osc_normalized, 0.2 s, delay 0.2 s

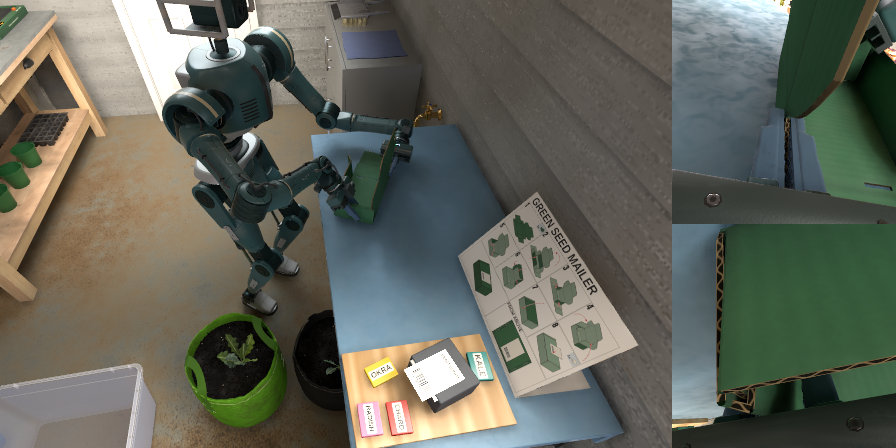R 499 -98 29, 61 3 -79, -4 100 1, 20. L 544 110 56, 2 -98 -22, -100 -2 0, 3. Base. Camera 750 -924 975, -24 61 -76, 93 37 0

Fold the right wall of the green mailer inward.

[0.000, 0.000, 0.000, 0.000, 0.000, 0.000, 0.63, 0.000, 0.000, 0.000, 0.000, 0.000, 0.000, 1.00, 0.000, 0.000, 0.000]
